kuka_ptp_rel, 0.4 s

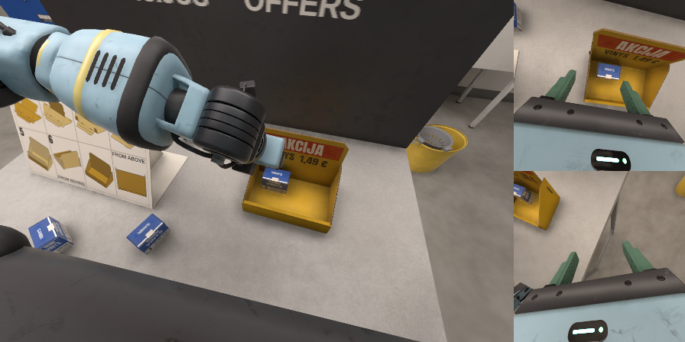R joints 145 107 -105 136 -88 68 0, 385 -396 1001, 51 29 -81, 50 -87 1, 80. L joints 130 29 -103 125 -118 79 94, 484 73 962, 54 -6 -84, -13 -99 -1, 82. Torso joints 403. Base. Head 12 52. Camera 189 15 1300, 60 13 -79, 21 -98 0

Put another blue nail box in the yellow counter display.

R: PTP_REL {A1 0.33, A2 -0.03, A3 0.52, A4 -0.01, A5 0.40, A6 0.43, A7 0.05}
L: PTP_REL {A1 5.25, A2 17.24, A3 1.25, A4 12.53, A5 4.14, A6 -1.22, A7 -9.69}
L: GRIP(84.8)
SET_torso({t1 -2.6})
